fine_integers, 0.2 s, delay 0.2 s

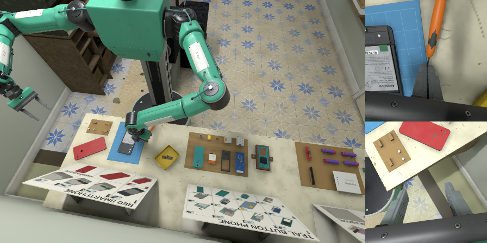R 514 -384 999, 18 47 -86, 93 -37 -1, 60. L 517 91 838, -1 1 -100, 29 96 0, 0. Base. Camera 868 373 1751, -47 -9 -88, -15 99 -2
51403,-38389,99859,-22941,-15578,-6192,5959,51682,9057,83762,-4593,-30947,-71,45,0,0,0

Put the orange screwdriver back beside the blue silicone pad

51386,-38394,99828,-22942,-15577,-6187,5959,51659,9038,83338,-4567,-30972,-65,0,2,-1,0
